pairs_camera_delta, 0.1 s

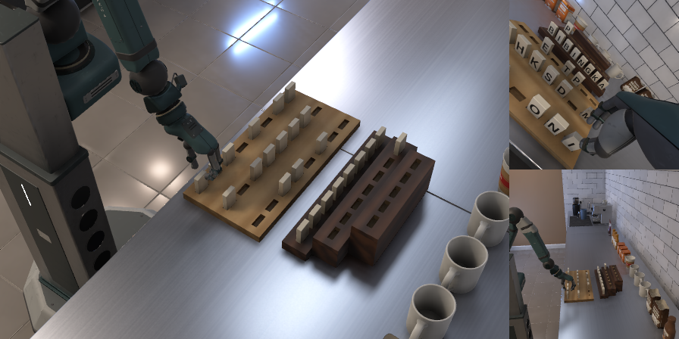R -112 -3 1509, -1 69 73, 82 43 -39, 26, tips 15 26 125, 24 67 125, 6 68 125. Base. Camera 2099, -2 -65 -76

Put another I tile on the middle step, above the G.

position x=-7 y=+4 z=+5 rotation rx=-0.1 ry=-0.4 rz=+0.4 grip=+1 thumb thumb_x=+0 thumb_y=+0 thumb_z=+0 index index_x=+0 index_y=+0 index_z=+1 middle middle_x=+0 middle_y=+0 middle_z=+0 | base forward=+0 left=+0 turn_left=+0.0
